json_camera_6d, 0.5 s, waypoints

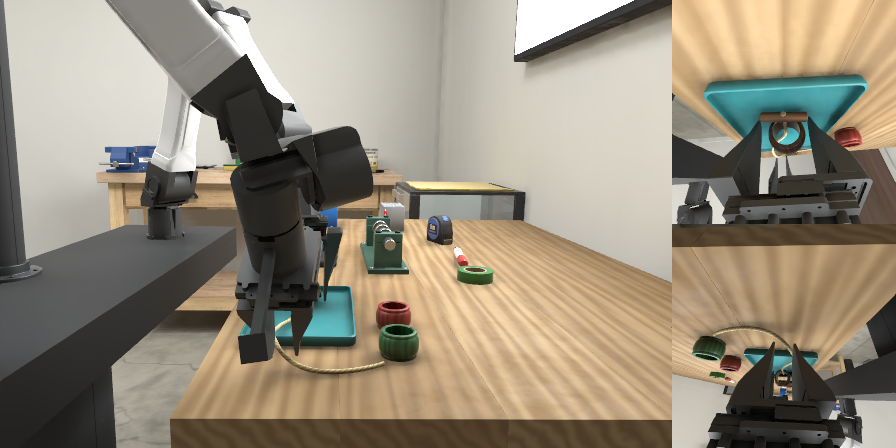R -56 128 551, 6 73 68, -99 -1 11, 24. L -49 103 767, 6 92 -39, 100 -3 8, 62. Camera 242, 1 -99 -16
{"right": {"position": [-0.056, 0.128, 0.551], "rotation": [-0.086, 0.684, -0.724, -0.994, -0.014, 0.105], "gripper": 0.024}, "left": {"position": [-0.049, 0.103, 0.767], "rotation": [-0.065, 0.397, 0.916, 0.996, -0.027, 0.083], "gripper": 0.062}}

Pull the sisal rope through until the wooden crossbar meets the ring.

{"right": {"position": [-0.057, 0.076, 0.514], "rotation": [-0.088, 0.677, -0.731, -0.994, -0.012, 0.108], "gripper": 0.024}, "left": {"position": [-0.047, 0.039, 0.782], "rotation": [-0.064, 0.386, 0.920, 0.996, -0.039, 0.086], "gripper": 0.062}}
